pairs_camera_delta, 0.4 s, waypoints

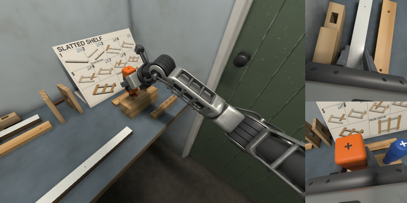R -101 -82 528, -62 6 79, 66 -51 55, 41. L -615 142 490, 39 32 86, 74 45 -50, 33. Base. Camera 457, 0 -74 -68

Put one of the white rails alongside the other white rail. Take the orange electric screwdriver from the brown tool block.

R: position x=+0 y=-15 z=-14 rotation rx=+0.0 ry=+0.0 rz=+0.1 grip=-40 | L: position x=+0 y=-15 z=-14 grip=-33 | base forward=+0 left=+0 turn_left=+0.0
